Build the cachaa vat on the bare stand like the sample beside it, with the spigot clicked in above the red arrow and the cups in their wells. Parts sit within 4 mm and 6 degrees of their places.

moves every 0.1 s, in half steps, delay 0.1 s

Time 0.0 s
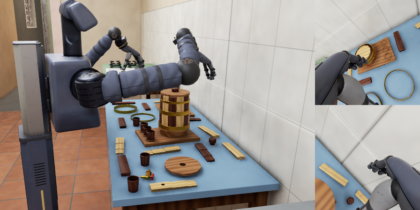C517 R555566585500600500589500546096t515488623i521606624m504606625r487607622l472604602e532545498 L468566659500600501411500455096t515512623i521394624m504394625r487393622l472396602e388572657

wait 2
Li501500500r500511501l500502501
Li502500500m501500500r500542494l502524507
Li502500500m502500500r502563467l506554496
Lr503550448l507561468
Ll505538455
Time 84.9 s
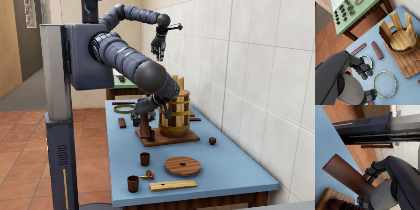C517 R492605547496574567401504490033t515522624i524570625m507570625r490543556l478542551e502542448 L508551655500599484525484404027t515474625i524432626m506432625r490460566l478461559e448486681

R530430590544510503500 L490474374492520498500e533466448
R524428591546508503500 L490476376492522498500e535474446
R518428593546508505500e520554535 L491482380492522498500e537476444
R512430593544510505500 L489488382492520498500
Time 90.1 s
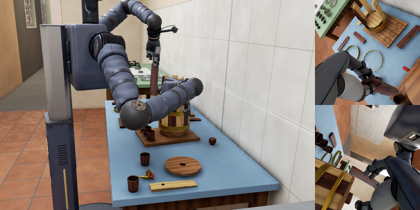C517 R523580559517531594402497518054t515512624i524581625m506581626r490540566l478539559e489571453 L501555618495597478498478403005t514463625i524443626m506442625r490458556l478458551e459480667

R530540394465526516500 L508504602508490500500e459510543
R521542392463528518500 L516508599510492499500
R512544395461528522500 L524512597510492497500
R504548396461530524500 L530518596510490497500
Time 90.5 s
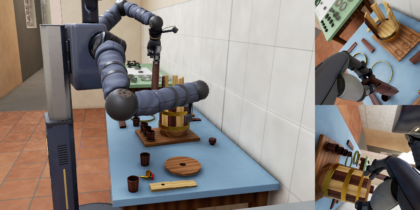C517 R531589536528555579407493537054t515512624i524581625m506581626r490540566l478539559e479561444 L503556640496599483504483401005t514463625i524443626m506442625r490458556l478458551e450482677

R496548398464532526500 L536522594508490500500
R488550401464534528500 L540528590508492500500
R482550405464534530500e450500495 L541532588510492497500e508522507
R476552407466534532500e452516503 L543536584510492497500
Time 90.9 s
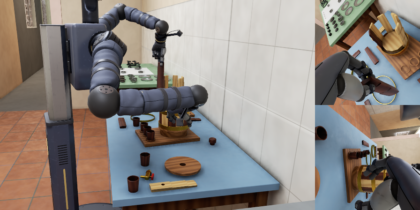C517 R530600513530579554420490559054t515512624i524581625m506581626r490540566l478539559e468558441 L510561661498599489510489401005t514463625i524443626m506442625r490458556l478458551e448488682

R473552412466534534500e456524509 L545540581510492499500
R469552416468534534500e461526512 L545546579510490499500
R467552422470534534500e468512506 L543550578508490498500e527554510
R463554426470534534500e476498499 L541552576508492498500e525560513
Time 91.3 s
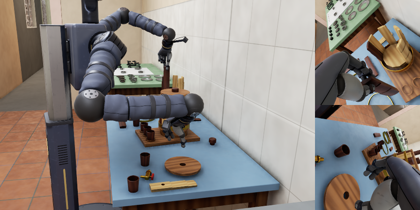C517 R524611493519595526440490579054t515512624i524581625m506581626r490540566l478539559e458563443 L519569679498600495517496402005t514463625i524443626m506442625r490458556l478458551e452494683

R462554430472532534500e478508505 L538550568508494498500
R464554436474530534500e484512507 L537542554508494498500t505478491i497514494r500499500e528546498
R469550446478526529500 L534532538e524546499
R475544459483520523500 L531520522502498498500
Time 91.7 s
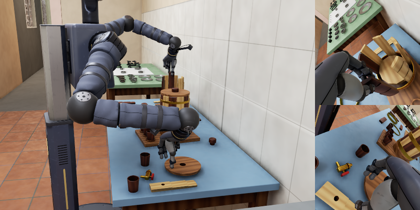C517 R515623477498600504463495593054t515512624i524581625m506581626r490540566l478539559e453564444 L527580694499600500522500403005t514463625i524444626m506442625r490457556l478458551e458505684

R482536473489514515500 L523510511
R491524487494508506500 L514504505
R496514496 L508502502
L504500500
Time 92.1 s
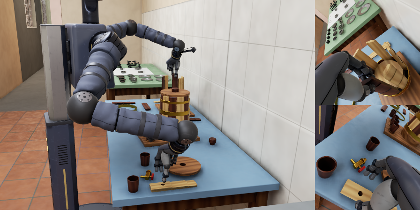C517 R511631470485599496474500597054t515512624i524581625m506581626r490540566l478539559e453564444 L532583698500600501523501403005t515463625i524444626m506442625r490457556l478458551e461510683

hold
hold
R500500500
R500504500t500503500i499499500m500498499 L502500500500498500500
R500510500t500510499i499495500m500495499r500500499l501500499 L504504502498494502500
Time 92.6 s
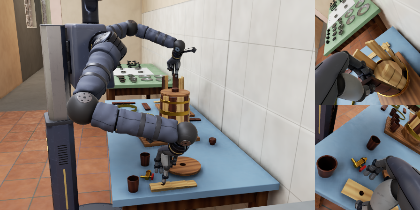C517 R511632470486599496474500597054t515512624i524581625m506581626r490540566l478539559e453564444 L532583698500600501523501403005t515463625i524444626m506442625r490457556l478458551e462510682

R500518500t500503500i500498500m500498500r500499500l501500500 L506508504498492502500
R502526500t500510499i500494500m500495500r500500498l500500499 L506512506498494502500
R502530500498502500500t500497500i501500500m500500501r500500501l500500501 L502510506498496500500
R500530500 L498506508500498500500
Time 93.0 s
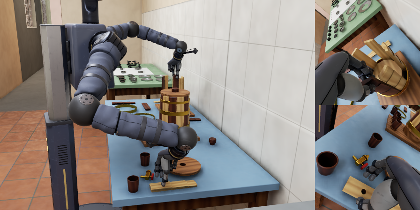C517 R511636470485599496474500597041t515521624i524576625m506577625r490540565l479539559e454566444 L533585698498600500528500404005t515464625i524444626m506442625r490457556l478458551e464512681

R498526500500500500500i500502500m500502500 L497504510
R498520500 L498506508
R500512500 L500510504
L500514500
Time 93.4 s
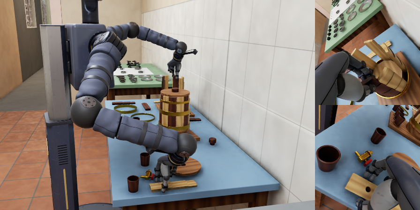C517 R511641470485599496475500597047t515516624i524578625m506578625r490540566l479539560e455568445 L533586700499600500528500404005t515463625i524444626m506442625r490457556l478458551e464513681

L500518496
R500500500 L500520496
L500518496
L500512498
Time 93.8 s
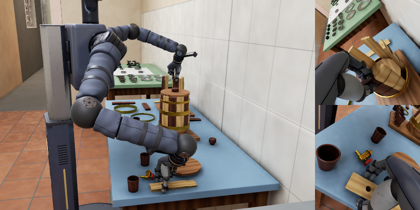C517 R511642470485599496475500597047t515516624i524578625m506578625r490540566l479539560e455568445 L533590699498600500528500404005t515463625i524444626m506442625r490457556l478458551e465515681

L500508500
Rm500499500
L500502500
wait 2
Rt500505500i500495500m500495500 Lt502488496i498507497m500505498
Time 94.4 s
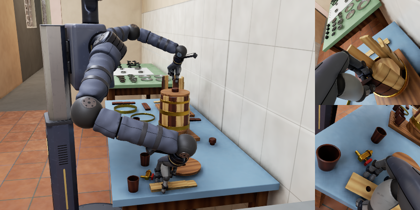C517 R511642470485599496475500597047t515516624i524578625m506578625r490540566l479539560e455568445 L533591699499600500528500404005t515464625i524444626m506442625r490457556l478458551e465516681

Lt501500500i500501500m500501500
Ri500495500m500495500 Lt500501500i500498500m500498500
Rt500503500i500495500m500495500 Lt500502500i500497500m500497500
Rt500503500i500495500m500495500 Lt500503500i500496500m500496500
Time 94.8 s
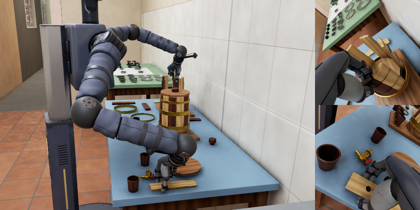C517 R511642470485599496475500597038t515520624i524573625m506572625r490540566l479539560e455568445 L533591699499600500528500404009t514466625i525442626m506441625r490457556l478458551e465516681

Rt500499500i499500500m500495500 L500500500t500508500i500491500m500492500r500501502l500501501
Rt500504499i500499499m500499499r500500499 Lt500508499i500491499m500492500r500500504l501502505
Rt501514498i499495499m500496498r500500497l500500498 Lm500495500r500501504l500501503
Rt502522495i499490498m500493497 Lt501502500i499497500r500503504l501502505
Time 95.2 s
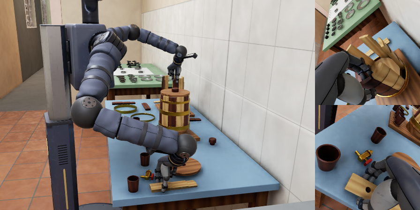C517 R511642470485599496475500597036t515520624i524571625m506570625r490540566l479539560e455568445 L533592699498600500528500404025t514473624i524433625m506433625r490458559l478459554e465516681

Ri499490498m500491497r500500497l501500497 Lr500502504l500500503
Rt501520495i499488497m499489497r500500497 Lm501500500r500501505
Rr500500497l501501497 Li500501500l500500502
Rr500500497 L500498500
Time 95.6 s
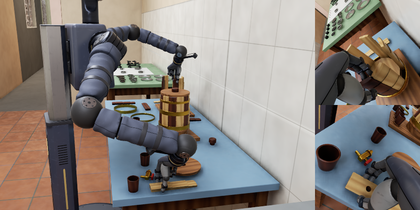C517 R511642470485599496475500597033t515522624i523570625m506570625r490540562l479539556e455568445 L533591699499600500528500404027t515474625i524432626m506432625r490460564l478460557e465516681

Rm500490497r500500497l500500498 L500494500r500500501
Rl500500498 L500486500l501500501
Rr500501497l500500498 L500476500
R500498500 L500466492498502498500l501501501e496476500
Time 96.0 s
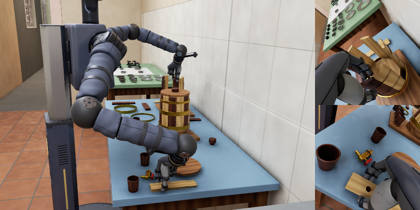C517 R511642470485599496475500597033t515522624i523570625m506570625r490540559l479540553e455568445 L533589699499600500528500404027t515474625i524432625m507432625r490460566l479460559e465516681

R500496500l500501498 L503456480498506496500
R500488500 L506448462496510494500
R498476500r499501499 L508446441494514492500
R500462504500498498500 L511448425491518489500
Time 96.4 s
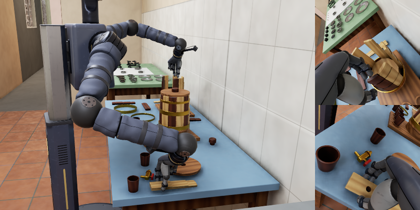C517 R511640470485599496475500597033t515522624i524570625m506570625r490541557l479541551e455568445 L534580693502600497523497403027t515474625i524432625m507432625r490460566l479461560e463510682

R505452512502498496500 L513450415491520487500e486466499
R512442527505494490500r500502499l500501500 L515452411489522487500e492468494
R519438547509490481500 L514454407489524487500e494474494
R526438567513486475500 L514458405489522487500e498478492
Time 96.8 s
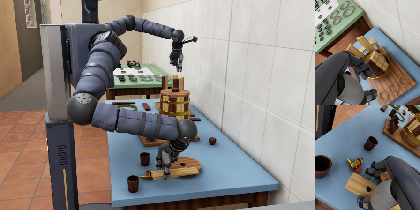C517 R513629474491600498471499596033t515522624i524570625m506570625r490543556l478542551e453565444 L538569675510599490507489401027t515474625i524432625m507432625r490460566l479461560e460503681

R535440582516482469500 L516460405489522485500e501480490
R542444592518480465500 L516462405489524487500e505482488
R544448595518480463500 L516466403489524487500e509484485
R544450597520480463500 L516470401489522487500e513488483
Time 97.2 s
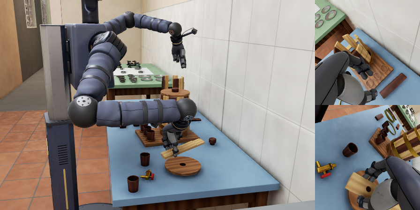C517 R522616493514598510458497591033t515522624i524570625m506570625r490543556l478542551e454568445 L542560654518596480488482402027t515474625i524432625m507432625r490460566l479461560e461498679

R546454597520480463500 L516472401489522487500e515490481
R548458599518480463500 L518476401489522485500e519494479
R548460599518480463500 L518478401489522485500e521496477
R550462599520480463500 L518482401489524487500e524498474
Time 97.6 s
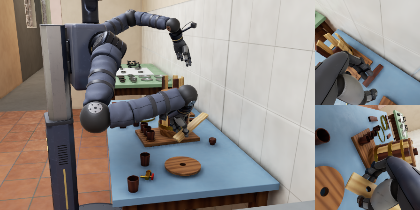C517 R533606515537589526445499583033t515522624i524570625m506570625r490543556l478542551e461573448 L546555632524592470471477407027t515474625i524432625m507432625r490460566l479461560e464496675

R550466599520480463500 L520484399489524487500e526500472
R550468601518478463500 L520488399489522485500e530502468
R550470603518478463500 L522492398489522485500e530506466
R550470603520480463500 L522494400489522487500e532508464
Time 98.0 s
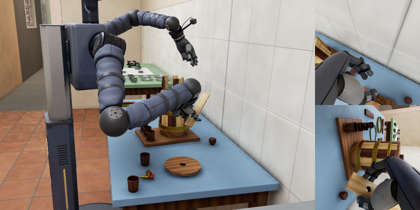C517 R544598537554572544433505574033t515522624i524570625m506570625r490543556l478542551e474577453 L550551609528587458453475416027t515474625i524432625m507432625r490460566l479461560e470496668

R548470601520480463500 L522498404491522487500e532512464
R546470595518482465500 L519502417491518489500e530512464
R539474584514484469500 L516508435493514490500e524514470
R530480566513486475500 L513510455496508494500e519512477
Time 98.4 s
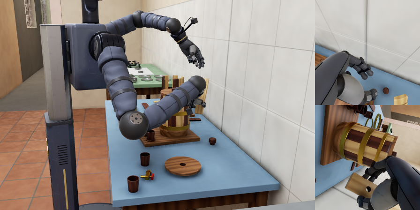C517 R554591559562550560425514565033t515522624i524570625m506570625r490543556l478542551e488584463 L555551590528581449439474425027t515474625i524432625m507432625r490460566l479461560e477498660

R519488545509490483500 L509510475
R510492525506496492500 L503506490498502498500
R503496510502498496500
L498500500
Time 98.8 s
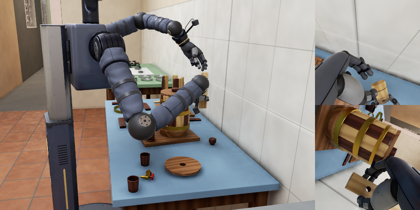C517 R557588568563540567423519561033t515522624i524570625m506570625r490543556l478542551e494587471 L557553584528580447436474428027t515474625i524432625m507432625r490460566l479461560e480500657

hold
hold
L502506498t500494500i500505500m500504500
L504512496
L505518490498502502500t500494500i500505500m500505500
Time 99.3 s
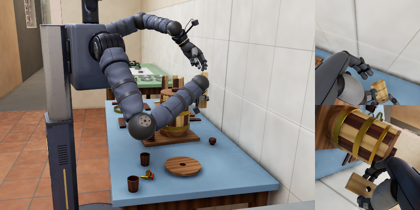C517 R557588568563539567423519561033t515522624i524570625m506570625r490543556l478542551e494587471 L557553584528580447436474428025t515473625i524433625m507433625r490460566l479461560e480500657

L509524485496502502500t500495500i500505500m500505500
L511528483t500495500i500505500m500505500
L509528483t500495500i500506500m500505500
L507520486t500495500i500506500m500505500
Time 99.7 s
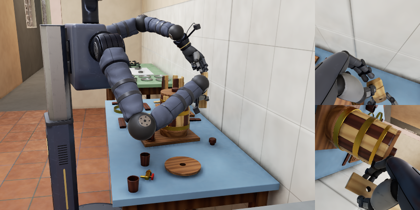C517 R557588568563540567423519561033t515522624i524570625m506570625r490543556l478542551e494587471 L558558582527579445436472429011t515466625i524440626m507439625r490460566l479461560e482504655

L504512492t500499499i500501499m500505500
L502506496t500493497i499503498m499502499
Lt501484494i498506497m499504497r500500498l500499498
Lt502477491i498510496m499507495r500500497l500500497
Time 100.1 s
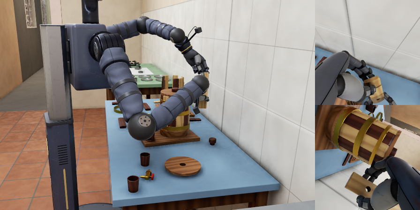C517 R557588567563540567423519561033t516522624i524570625m506569625r490543556l478542551e494587471 L560561579527579445436472429008t515465625i524443625m507443626r490460566l479461560e484506653

Lt503477491i498511496m499509495r500500497l501500497
Lt503479492r500500497l501500497
Lr500500497
Rt500516497i499492499m500492498 Lm500509496r500500497l500500498
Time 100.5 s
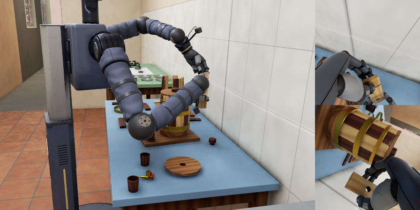C517 R557588567563540567423519561033t516522624i524570625m506569625r490543556l478542551e494587471 L560561579527579445436472429005t515463624i524443625m506442625r490460563l479461556e484506653

Rt500505499i500497499m500497499 Lr500500497l500500498
Rt500499500i500501500m500501500
Rt500498500i500502500m500502500 Lr500499497l500499498
Rt500497500i500503500m500503500
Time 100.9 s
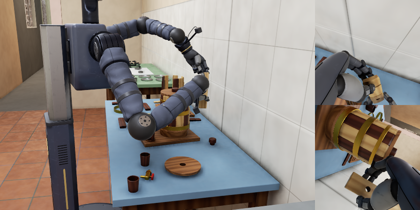C517 R557588567563540567423519561035t517521624i524571625m507570625r490543556l478542551e494587471 L560561579527579445436472429005t515463624i524443625m506442625r490460559l479461553e484506653

Rt500496500i500504500m500504500
Rt499493500i500508500m500509500r500498504l501498503 Lr500499499l500499499
Rl500499503
Rr500498507l501498505
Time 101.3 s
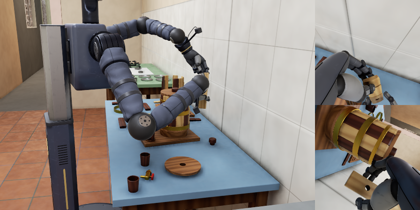C517 R557588568563539567423519561045t516516624i524576625m507576626r490543556l478541552e494587471 L560562579527579445436472429005t515463624i524443625m506442625r490459557l478459552e484506653

Rr500500504l500499503 Lr499499499l500499499
Ri500501500r500500504
Rr500500502l500500502
Rr500500502
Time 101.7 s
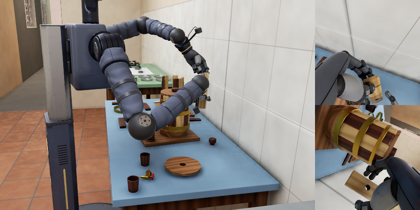C517 R557588567563539567423519561053t516512624i524581625m507581626r490541563l478539556e494587471 L560561579527579445436472429005t515463624i524443625m506442625r490458556l478458551e484506653

Rr500500502
Rl501500502
R496498496r500499501
R492494493
R487490487
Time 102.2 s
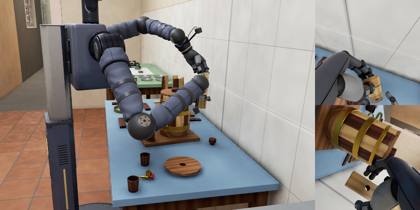C517 R557588567563540567423519561054t515512624i524581625m507581626r490541566l479539559e493587471 L560561579527579445436472429005t515463624i524443625m506442625r490458556l478458551e484506653

R481488483 L502498504
R475486480 L511494519502504502500
R471484478 L520488537504506506500e493492510
R471484480 L532484562506510508500
